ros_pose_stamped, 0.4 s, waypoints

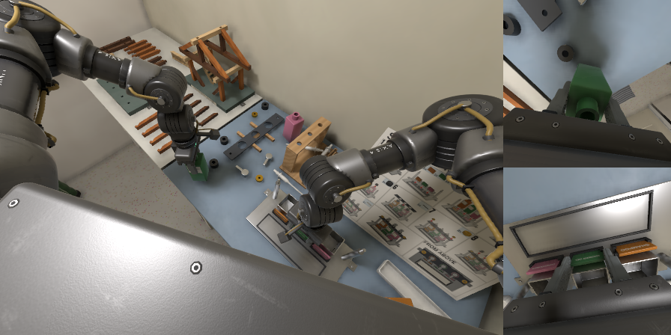R 313 -76 43, 1 0 -100, 47 88 0, 55. L 420 311 95, 0 0 -100, -97 -24 0, 52. Base. Camera 117 21 678, 50 15 -85, 29 -96 0
right_pose: {position: {x: 0.3132, y: -0.0758, z: 0.0433}, orientation: {x: 0.242, y: 0.970, z: 0.000, w: 0.004}}
right_gripper: {position: 0.0551}
left_pose: {position: {x: 0.4201, y: 0.3106, z: 0.0953}, orientation: {x: 0.788, y: -0.616, z: 0.000, w: 0.000}}
left_gripper: {position: 0.0515}
base: {forward: 0.0000, left: 0.0000, turn_left: 0.000}

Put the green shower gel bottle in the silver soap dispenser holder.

right_pose: {position: {x: 0.3142, y: -0.0772, z: 0.0692}, orientation: {x: 0.242, y: 0.970, z: 0.000, w: 0.004}}
right_gripper: {position: 0.0701}
left_pose: {position: {x: 0.3675, y: 0.2292, z: 0.1277}, orientation: {x: 0.736, y: -0.677, z: 0.001, w: 0.000}}
left_gripper: {position: 0.0487}
